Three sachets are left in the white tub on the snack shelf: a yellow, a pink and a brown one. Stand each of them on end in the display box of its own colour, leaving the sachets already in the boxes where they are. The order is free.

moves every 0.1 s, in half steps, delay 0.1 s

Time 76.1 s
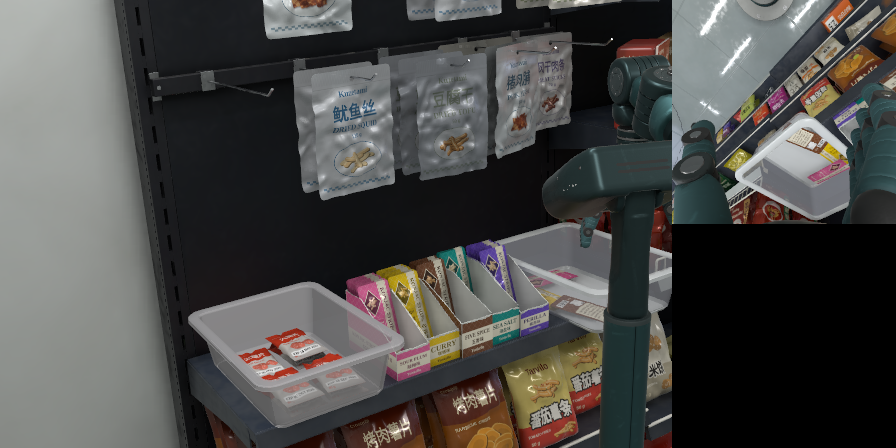C517 R613609561500600500404500527126t500424645i535574647m512574647r488574647l465574647

hold
Ri500503499l500503499
Ri500511495l500511495
Ri500517491l500517491
Ri500521487l500521487
Ri500517489l500517489
Ri500511492l500511492
Ri500507494l500507494
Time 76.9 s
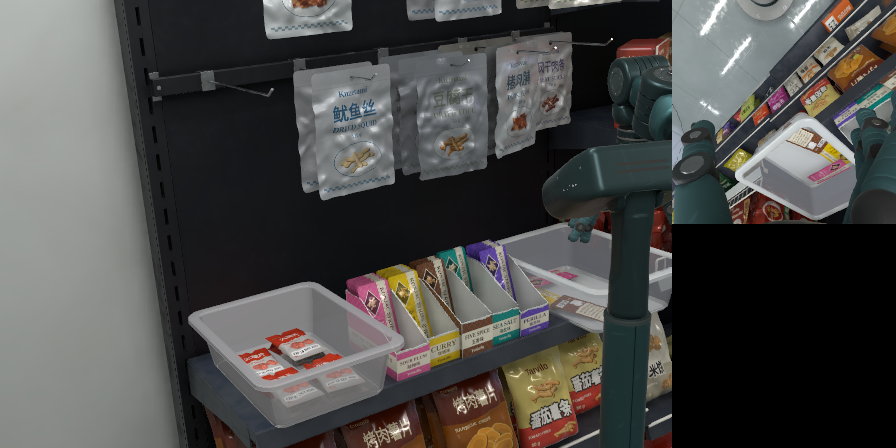C517 R613609561500600500404500527126t500424644i535597634m512574647r488574647l465597634

Ri500504496l500504496
hold
R499500506500506500500t500504500m500496500r500496500
R499502514502514500500t500507500m500493500r500493500
R498504524502526500500t500510500m500490500r500490500
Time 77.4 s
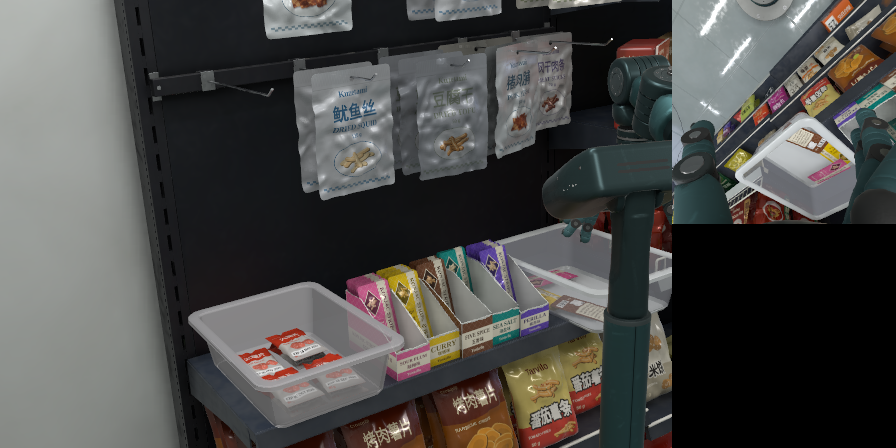C517 R613609562500600500404500529126t500426645i535602629m512571647r488571647l465602629

R497504530502534500500t500510500m500490500r500490500
R495506536502538500500t500510499m500490499r500490499
R495506536504540501500t500508499m500490499r500490499
R495508536504540501500t500507500m500489500r500489500
R495506536504540501500t500506499m500489500r500489500
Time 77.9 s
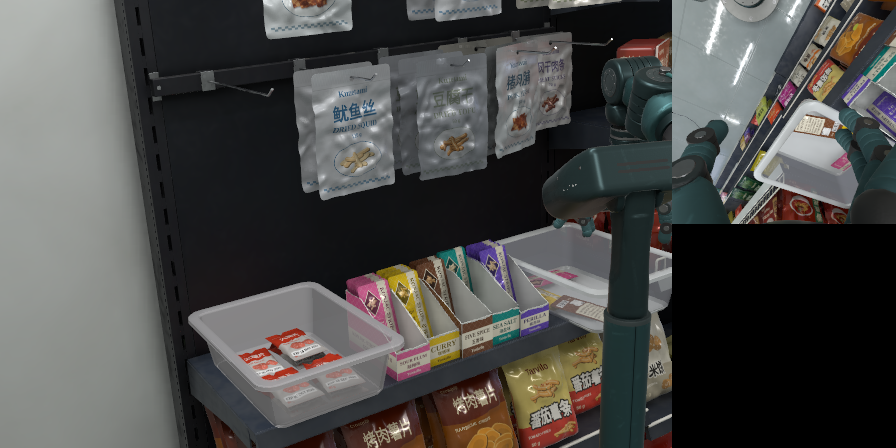C517 R612610570500600502417499556098t500439645i535602629m512555646r488555646l465602629

R495506538503540503500t500507499m500489500r500489500
R495508536503540503500t500508499m500488500r500488500
R496508534503540503500t500509500m500488500r500488500
R495508536501540502500t500510500m500488500r500488500
R497508536501540502500t500511500m500488500r500488500
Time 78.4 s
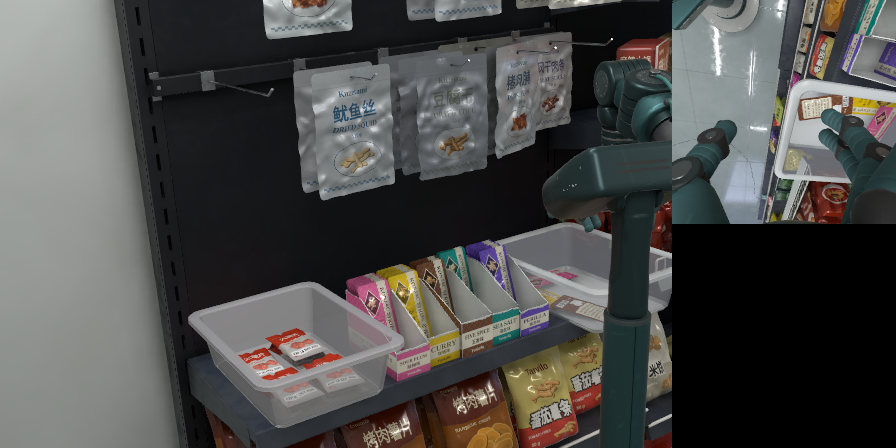C517 R611612579499600505441496581072t500447644i535602629m512538647r488538647l465602629

R495508536503540503500t500511500m500488500r500488500
R495510536503540503500t500511500m500488500r500488500
R495510536503540503500t500510500m500488500r500488500
R495510536503540503500t500511500m500495500r500495500
R495510536503540503500t500512500m500495500r500495500
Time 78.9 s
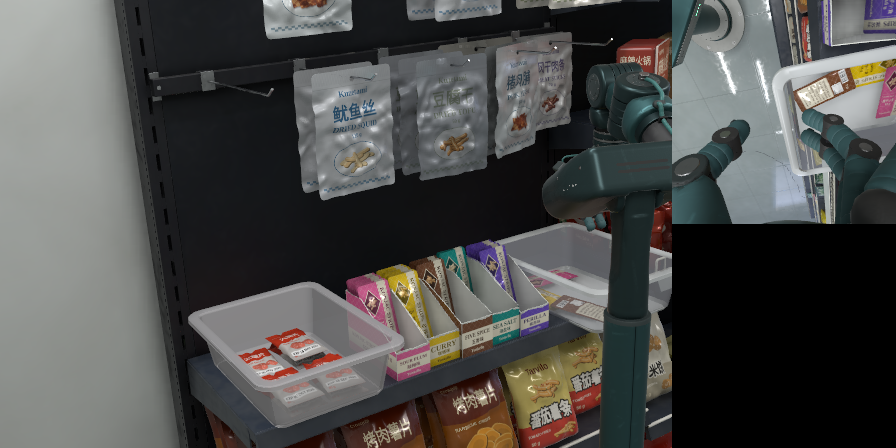C517 R610614588499600507472493596042t500460645i535602629m512521647r488521647l465602629

R495512536503540503500t500512500m500498500r500498500
R497512536503540505500t500512500
R498510534503540505500t500512500
R495512536503540505500t500507498i500500501m500494498r500494498l500500501
R496510534503540505500t500501500m500499500r500499500
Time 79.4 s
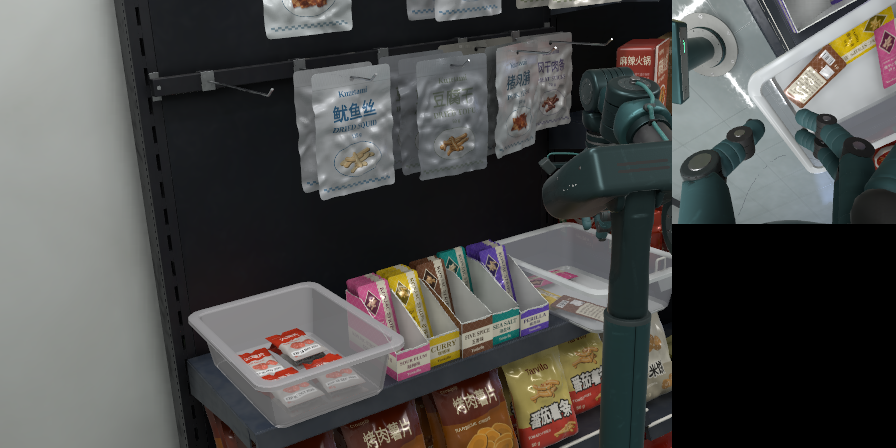C517 R609617597499600510506490599025t500475645i535602629m512518647r488518647l465602629

R496512534503540505500t500502500m500501500r500501500
R495512536503540505500t500504499m500499500r500499500
R495512536503540505500t500512496i500497503m500492497r500492497l500497503
R495514536503540505500t500502500i500500499m500501500r500501500l500500499
R496514534503540505500t500503500i500500499m500499500r500499500l500500499
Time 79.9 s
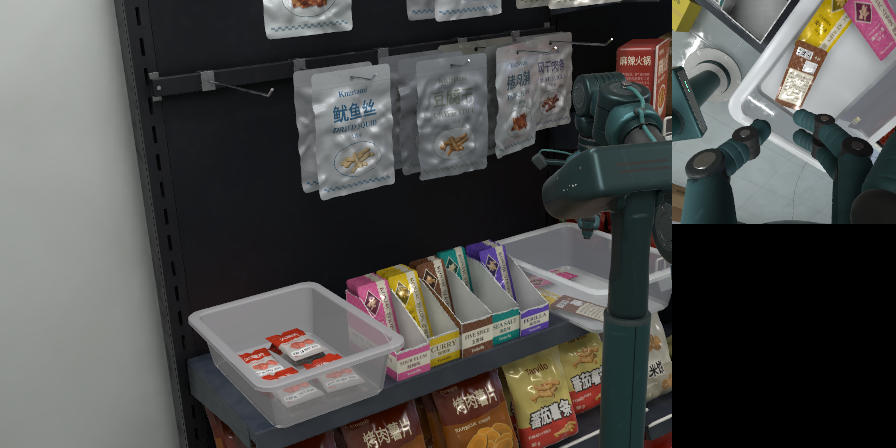C517 R608620605498599512540489591013t500481643i535601630m512513645r488513645l465601630

R496514534503538505500t500498502i500502498m500505502r500505502l500502498
R496514534502538507500
R496514532502540507500m500503501r500503501
R496516534502540507500
R498514534502540507500
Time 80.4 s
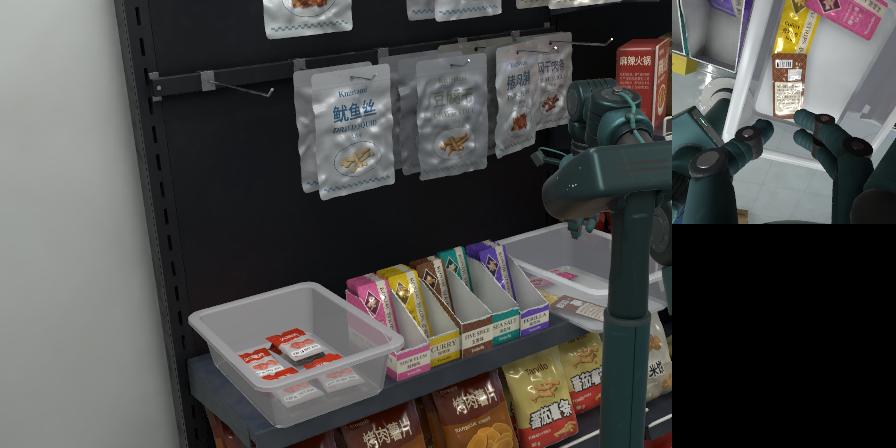C517 R607623614498599515568491573019t500480644i535603629m512517647r488517647l465603629

R496516534502540507500
R496516532502540507500
R496516532502540507500
R498516534502540507500
R496516532502538507500
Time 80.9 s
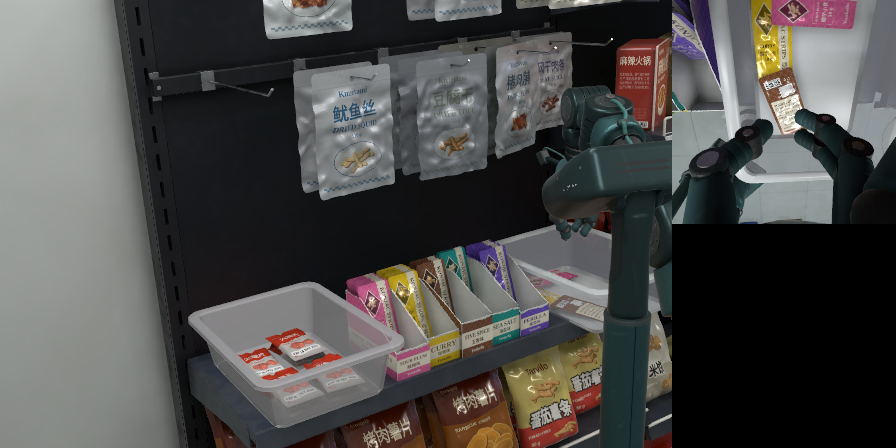C517 R606627622498598517589494545019t500480645i535603629m512518647r488518647l465603629

R496518532502540509500
R496516532502540509500
R496518532502540509500
R496518532502538507500
R496518532502538507500
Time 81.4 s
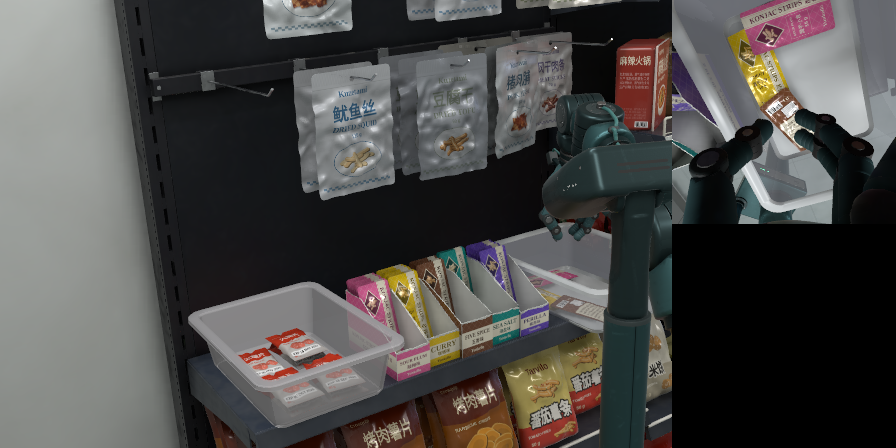C517 R605631630497598520599500513019t500480645i535603629m512518647r488518647l465603629

R496520532502540509500
R496518532502540509500
R496518532502540509500
R498520533502538509500
R497518530504538509500
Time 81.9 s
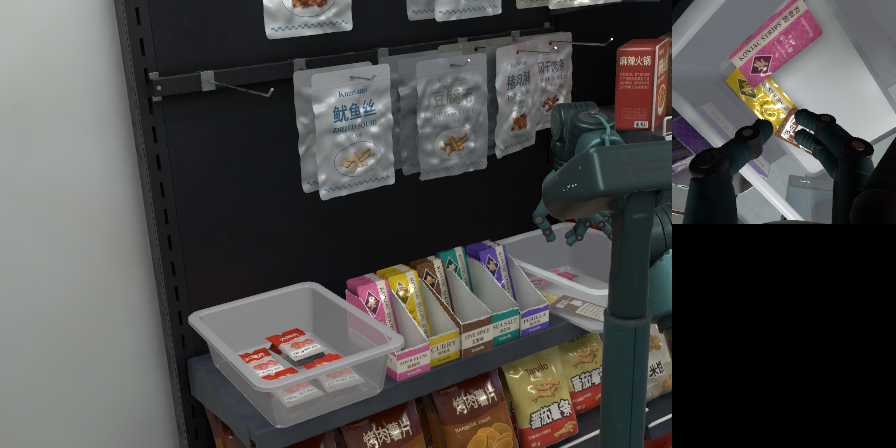C517 R604635638497598522598508480019t500480645i535603629m512518647r488518647l465603629

R496518526502534509500
R497514520502528507500
R499510512501518504500
hold
hold
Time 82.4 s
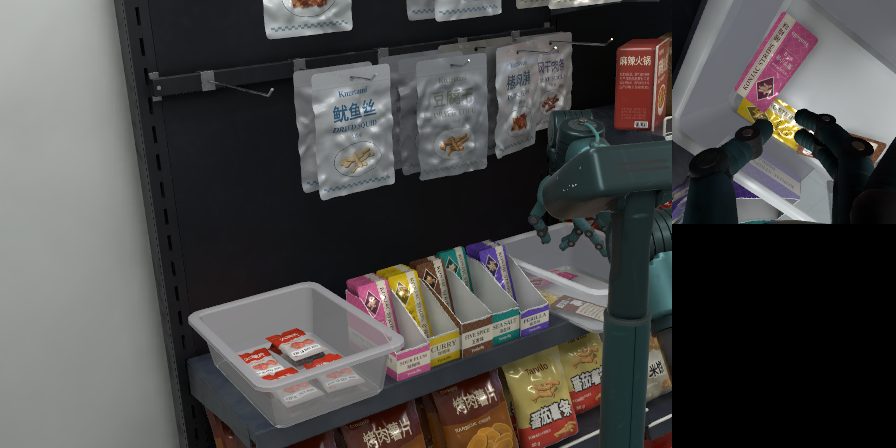C517 R603639643497597524590513458019t500480645i535603629m512518647r488518647l465603629

R500500500
hold
R501504504
R501516513504500499500
R499530522508500500500
R495546536514500501500
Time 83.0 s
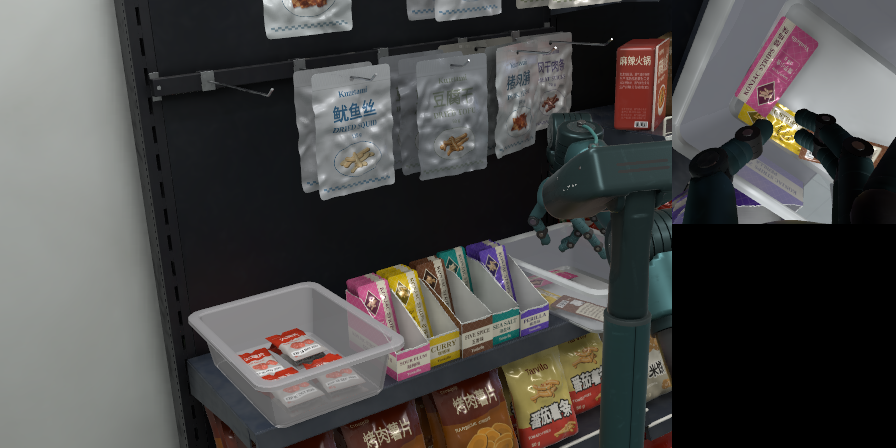C517 R603642645498596526590514458019t500480645i535603629m512518647r488518647l465603629

R494562550519500505500
R491570551
R496568542502500500500
R497560530488500499500
R498552518480500497500
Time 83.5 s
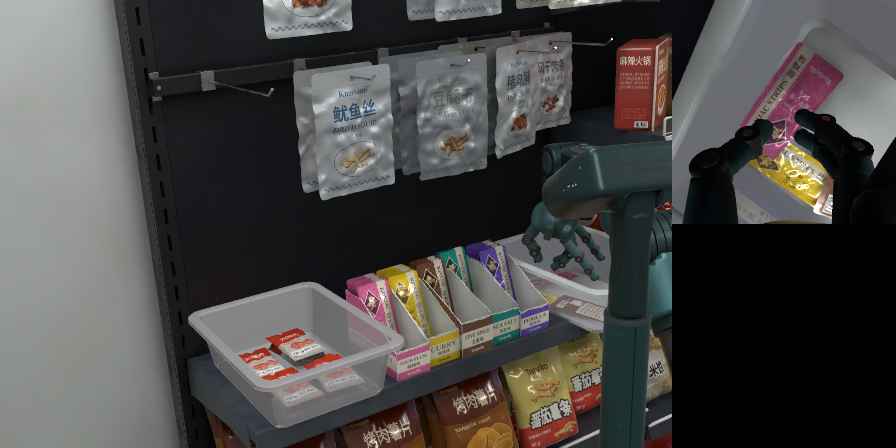C517 R602657656496595531590517459019t500480645i535603629m512518647r488518647l465603629

R501542513476500498500
R498530508478500497500
R502522507482500498500
R498512501488500499500
R502508499492500498500
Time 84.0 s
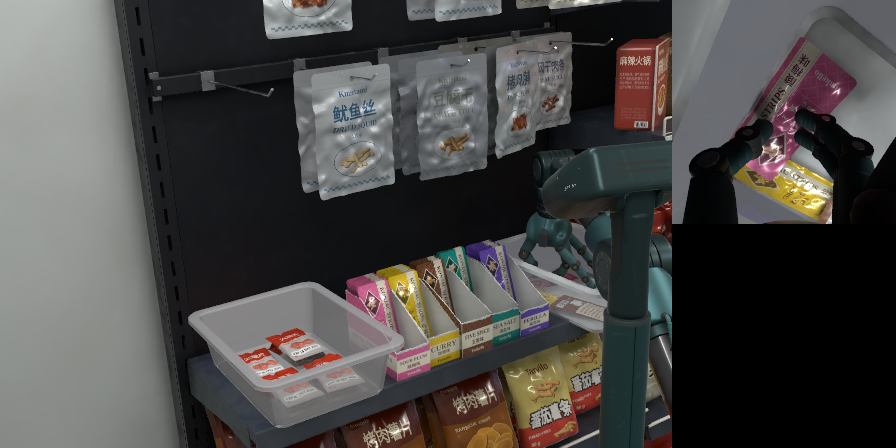C517 R602664657498599515590508457019t500480645i535603629m512518647r488517646l465603629

R502504492494500499500
R507504479492500498500
R513504464490498500500
R516502452490496500500r500503501
R517502449r500504501
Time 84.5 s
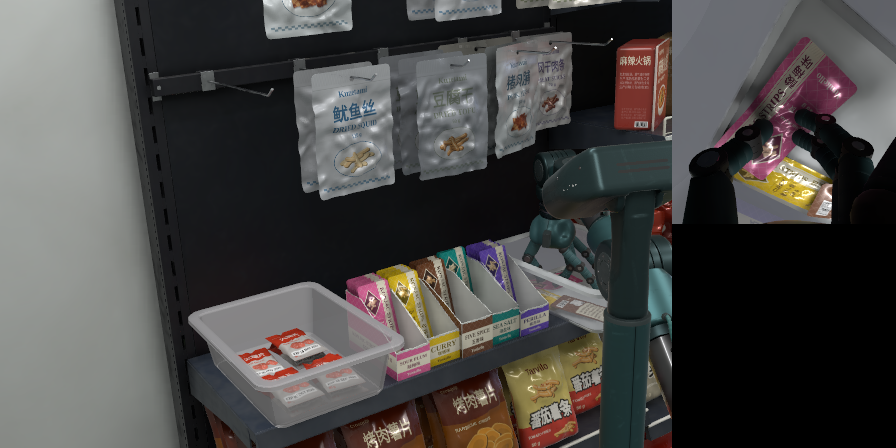C517 R604664651499600509590505457018t500480645i535603629m512517647r488515646l465603629

R515502454498498500500r500505501
R514500462500498500500r500505502
R508496475502498500500r500505502
R503488488504498501500r500505502
R501482496506500500500
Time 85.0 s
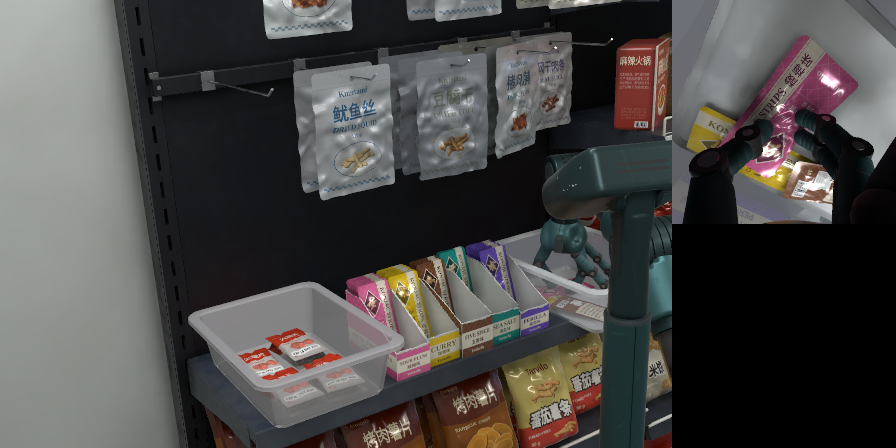C517 R607663643499600509591505459020t500480645i535603629m512518647r488519647l465603629

R500478500506500500500r500501500
R505478503504510501500r500498499
R517478513501524502500
R522482518499536504500t500496500m500504500r500501500
R522486520499540504500t500493500m500507500r500506500
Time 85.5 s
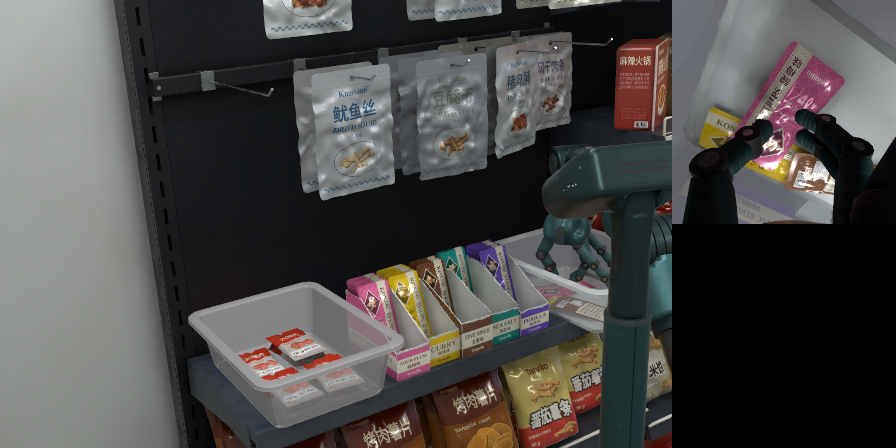C517 R609658645499599512585507447021t500480645i535603629m512518647r488519647l465603629

R520490519497542505500t500490500m500510500r500509500
R520494517495542505500t500488500m500511500r500511500
R521502515495540503500t500487500m500512500r500512500
R522504512493540502500t500486500m500512500r500512500
R518504509493536502500m500509500r500509500
